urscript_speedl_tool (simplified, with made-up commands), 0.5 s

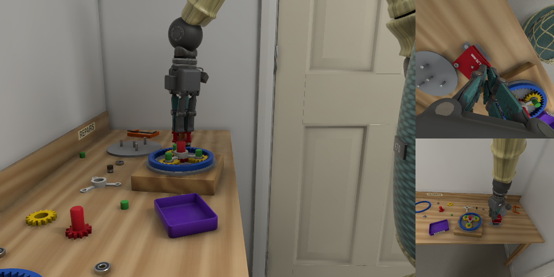R -66 202 919, -4 100 -4, 52 -1 -85, 6. Camera 295, 0 25 97, 100 0 0

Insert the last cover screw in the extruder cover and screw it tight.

speedl(in_tool([0.007, -0.018, 0.000, 0.07, 0.01, 1.36]), a=5)
rq_move(254)
